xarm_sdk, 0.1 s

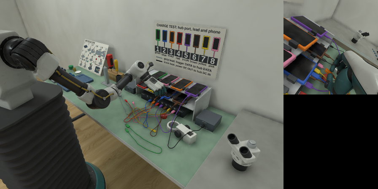R 466 -560 878, 13 -18 -97, -27 -95 14, 0, tips 19 35 106, 19 56 108, 7 45 62, -10 43 55, -22 42 50. Base. Camera -386 -827 1442, 77 36 -52, 40 -92 -4
arm.set_servo_cartesian([465.8, -560.2, 878.1, 171.9, -10.1, -14.1])
arm.set_gripper_position(2)
arm.move_thumb(19.3, 35.3, 105.7)
arm.move_index(18.6, 56.1, 107.7)
arm.move_middle(6.6, 45.0, 62.5)
arm.move_ring(-10.0, 43.0, 55.4)
arm.move_little(-22.1, 42.1, 50.3)
base.move(0.0, 0.0, 0.0)

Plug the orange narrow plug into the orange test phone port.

arm.set_servo_cartesian([475.7, -520.7, 863.0, 172.0, -10.6, -15.1])
arm.set_gripper_position(0)
arm.move_thumb(19.5, 41.7, 103.1)
arm.move_index(20.0, 48.4, 102.7)
arm.move_middle(6.6, 45.0, 62.4)
arm.move_ring(-10.1, 43.1, 55.0)
arm.move_little(-21.7, 42.1, 50.4)
base.move(0.1, 0.0, 0.0)
